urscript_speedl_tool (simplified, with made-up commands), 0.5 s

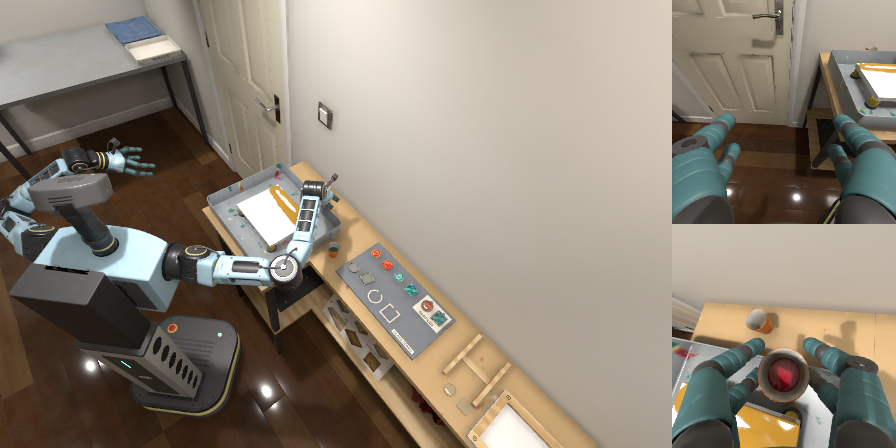R 41 1032 924, 22 77 59, 76 24 -60, 38, tips 19 -27 131, 19 27 131, -19 28 132, -19 -29 132. L -678 977 1005, 64 52 57, 67 0 -74, 100, tips 19 58 131, 19 -58 131, -19 -58 131, -19 58 131. Base. Camera 1174, 6 79 60, 100 -8 0

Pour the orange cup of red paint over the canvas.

right: speedl(in_tool([-0.188, -0.064, -0.103, 0.73, -0.25, 0.16]), a=5)
right: rq_move(168)
right: set_thumb([0.000, 0.000, 0.000])
right: set_index([0.000, 0.000, 0.000])
right: set_middle([0.000, -0.003, -0.001])
right: set_ring([0.000, 0.004, -0.001])
left: speedl(in_tool([0.000, 0.000, 0.000, 0.00, 0.00, 0.00]), a=5)
left: rq_move(27)
left: set_thumb([0.000, 0.000, 0.000])
left: set_index([0.000, 0.000, 0.000])
left: set_middle([0.000, 0.000, 0.000])
left: set_ring([0.000, 0.000, 0.000])
set_base([0.000, 0.000, 0.000])
